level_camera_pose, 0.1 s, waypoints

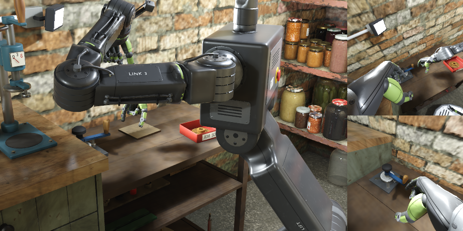R -151 620 1500, -26 90 -35, -81 0 59, 47, tips 15 4 124, 15 90 126, 7 43 74, -10 41 66, -21 39 60. L -141 347 1270, 25 95 21, 61 1 -79, 25, tips 15 -19 124, 15 -75 125, 6 -44 74, -10 -40 66, -21 -39 60. Base. Camera 750, 0 37 93, 100 -1 0
R462655625474590465419500559047t500500500i500500500m500500500r500500500l500500500 L465587567525595521561501421025t500500500i500500500m500500500r500500500l500500500 B500500500

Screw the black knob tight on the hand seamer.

R463655625474590465419500559047m500500499 L464587567525595521561501421026m499500500
